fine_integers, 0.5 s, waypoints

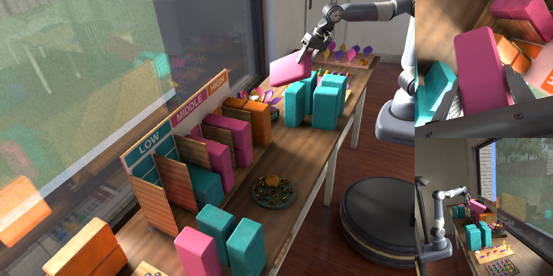R 485 291 462, 40 27 -87, 49 74 46, 54. Base. Camera 38 1572 1094, 52 -61 -60, -82 -55 -16
48546,29093,46167,8631,26376,5672,5433,0,0,0

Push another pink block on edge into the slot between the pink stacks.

48690,28909,46185,8634,26363,5729,5172,-1526,5183,12
